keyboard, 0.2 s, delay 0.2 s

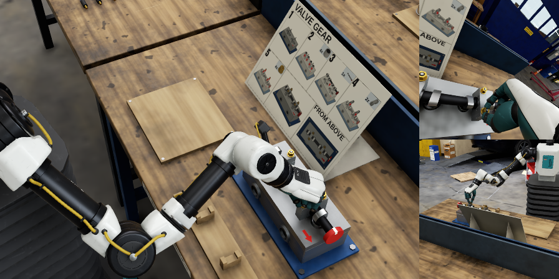R 215 1058 709, 9 100 1, 100 -9 3, 0, tips 13 36 124, 17 57 125, 7 43 68, -10 40 60, -21 40 54. Base. Camera 1197, 0 76 64, 100 0 0

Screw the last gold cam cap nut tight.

> e7 thumb 2 1 0 middle 0 0 -1 ring 0 1 -1 little 0 1 -1
